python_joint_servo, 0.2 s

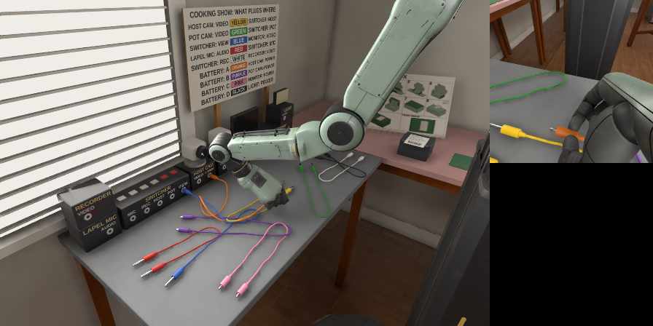R joints -8 14 61 -13 -113 -151, 416 -45 30, 2 -51 -86, -97 18 -13, 0, tips 22 42 129, 25 67 131, 8 55 75, -14 52 67. Torso joints 825. Base. Camera 56 727 635, 46 -75 -48, -85 -52 1
arm.servo_j([-0.142, 0.252, 1.070, -0.232, -1.977, -2.629])
arm.gripper.move(0.000)
arm.move_thumb(0.022, 0.042, 0.129)
arm.move_index(0.025, 0.067, 0.131)
arm.move_middle(0.008, 0.055, 0.075)
arm.move_ring(-0.014, 0.052, 0.067)
torso.move(0.825)
base.move(0.000, 0.000, 0.000)

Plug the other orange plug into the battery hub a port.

arm.servo_j([-0.079, 0.268, 1.082, -0.189, -1.980, -2.515])
arm.move_thumb(0.024, 0.053, 0.123)
arm.move_index(0.027, 0.056, 0.125)
arm.move_middle(0.008, 0.054, 0.074)
arm.move_ring(-0.014, 0.052, 0.066)
